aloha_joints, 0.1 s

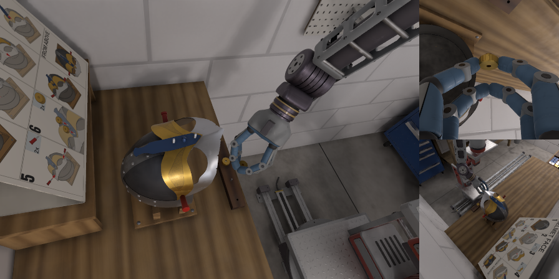R joints 54 43 116 67 42 121, 600 -310 185, 51 35 -78, -57 82 -1, 18, tips 18 -17 146, 18 17 146, -18 5 142, -18 -6 142. Torso joints 559. Base. Camera 821 -94 702, -26 -48 -83, -95 26 15
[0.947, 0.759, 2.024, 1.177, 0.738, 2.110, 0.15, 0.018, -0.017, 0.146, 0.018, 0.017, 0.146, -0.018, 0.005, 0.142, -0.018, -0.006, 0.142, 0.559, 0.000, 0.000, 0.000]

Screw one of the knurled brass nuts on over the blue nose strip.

[0.924, 0.644, 2.033, 1.108, 0.781, 2.253, 0.03, 0.018, 0.000, 0.139, 0.018, -0.008, 0.135, -0.018, -0.007, 0.136, -0.018, 0.007, 0.136, 0.559, 0.000, 0.000, 0.000]
